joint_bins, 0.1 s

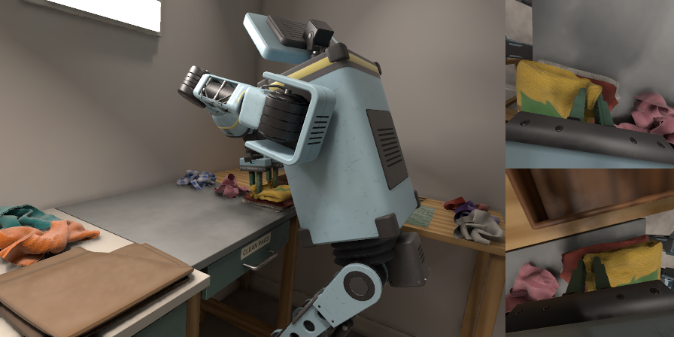R joints 96 53 -88 132 81 -89 -14, 333 -203 878, -12 0 -99, -99 -5 12, 16. L joints 127 -5 -116 102 106 -59 11, 330 -81 878, -11 -1 -99, 99 6 -11, 16. Torso joints 434. Base. Camera -325 909 1192, 55 -81 -19, -82 -57 7

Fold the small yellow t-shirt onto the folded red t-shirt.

127 128 128 128 127 128 128 36 128 128 128 128 128 128 128 36 128 128 128 128
